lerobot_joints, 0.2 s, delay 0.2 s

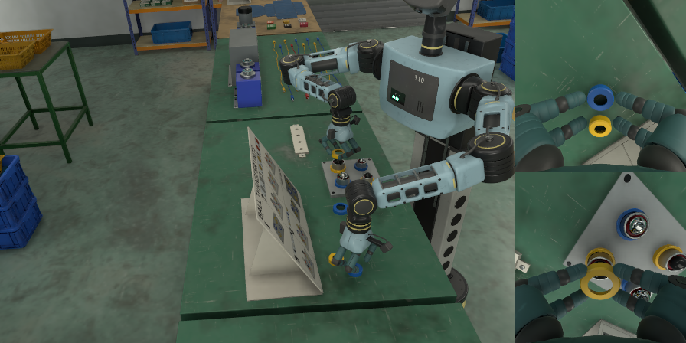R joints 77 45 -88 137 78 -92 -8, 303 -105 60, 0 0 -100, -16 99 0, 27, tips 19 -22 108, 19 22 108, -19 22 109, -19 -23 109. L joints 90 44 -105 75 -86 75 46, 558 285 21, 0 0 -100, 96 29 0, 32, tips 19 24 109, 19 -24 109, -19 -24 109, -19 24 109. Torso joints 687. Base. Camera 1149 908 889, -38 -74 -56, -87 50 -6
{"right_j1.pos": 76.7, "right_j2.pos": 44.9, "right_j3.pos": -87.8, "right_j4.pos": 136.6, "right_j5.pos": 78.0, "right_j6.pos": -92.0, "right_j7.pos": -8.1, "right_grip.pos": 24, "right_thumb_x.pos": 18.6, "right_thumb_y.pos": -21.6, "right_thumb_z.pos": 107.9, "right_index_x.pos": 18.6, "right_index_y.pos": 21.8, "right_index_z.pos": 108.2, "right_middle_x.pos": -18.6, "right_middle_y.pos": 22.1, "right_middle_z.pos": 108.7, "right_ring_x.pos": -18.6, "right_ring_y.pos": -22.6, "right_ring_z.pos": 108.7, "left_j1.pos": 90.1, "left_j2.pos": 44.1, "left_j3.pos": -105.5, "left_j4.pos": 74.5, "left_j5.pos": -85.8, "left_j6.pos": 75.0, "left_j7.pos": 46.5, "left_grip.pos": 29, "left_thumb_x.pos": 18.6, "left_thumb_y.pos": 24.4, "left_thumb_z.pos": 109.0, "left_index_x.pos": 18.6, "left_index_y.pos": -24.3, "left_index_z.pos": 109.2, "left_middle_x.pos": -18.6, "left_middle_y.pos": -24.5, "left_middle_z.pos": 109.0, "left_ring_x.pos": -18.6, "left_ring_y.pos": 24.3, "left_ring_z.pos": 109.1, "t1.pos": 687.1, "forward.pos": 0.0, "left.pos": 0.0, "turn_left.pos": 0.0}

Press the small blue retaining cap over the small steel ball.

{"right_j1.pos": 76.1, "right_j2.pos": 45.2, "right_j3.pos": -88.5, "right_j4.pos": 136.3, "right_j5.pos": 77.0, "right_j6.pos": -91.5, "right_j7.pos": -8.6, "right_grip.pos": 11, "right_thumb_x.pos": 18.6, "right_thumb_y.pos": -9.6, "right_thumb_z.pos": 100.8, "right_index_x.pos": 18.6, "right_index_y.pos": 2.9, "right_index_z.pos": 95.3, "right_middle_x.pos": -18.6, "right_middle_y.pos": 3.1, "right_middle_z.pos": 94.7, "right_ring_x.pos": -18.6, "right_ring_y.pos": -2.4, "right_ring_z.pos": 93.5, "left_j1.pos": 89.8, "left_j2.pos": 44.1, "left_j3.pos": -105.6, "left_j4.pos": 74.6, "left_j5.pos": -85.9, "left_j6.pos": 74.6, "left_j7.pos": 46.6, "left_grip.pos": 29, "left_thumb_x.pos": 18.6, "left_thumb_y.pos": 24.7, "left_thumb_z.pos": 109.6, "left_index_x.pos": 18.6, "left_index_y.pos": -24.1, "left_index_z.pos": 109.0, "left_middle_x.pos": -18.6, "left_middle_y.pos": -24.6, "left_middle_z.pos": 109.0, "left_ring_x.pos": -18.6, "left_ring_y.pos": 24.4, "left_ring_z.pos": 109.0, "t1.pos": 687.1, "forward.pos": 0.1, "left.pos": 0.1, "turn_left.pos": 0.0}
